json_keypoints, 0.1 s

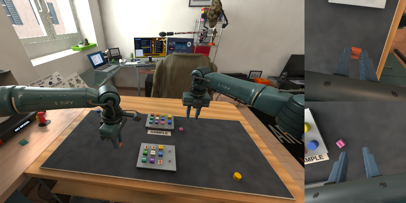R 598 -175 106, 0 0 -100, -8 -100 0, 30. L 441 147 92, -1 1 -100, -98 20 1, 18. Base. Camera 119 3 491, 84 3 -53, 3 -100 0
{"right": {"points": [598.3, -174.5, 225.9, 600.1, -150.3, 105.8, 596.3, -199.7, 106.0]}, "left": {"points": [441.3, 146.8, 211.7, 422.2, 151.1, 91.9, 459.0, 143.8, 91.6]}, "base": [0.0, 0.0, 0.000]}

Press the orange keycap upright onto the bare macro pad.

{"right": {"points": [598.2, -174.5, 225.8, 600.1, -150.4, 105.7, 596.2, -199.7, 105.9]}, "left": {"points": [445.0, 127.1, 215.7, 434.3, 127.8, 95.8, 454.2, 127.4, 95.7]}, "base": [0.1, 0.2, 0.000]}
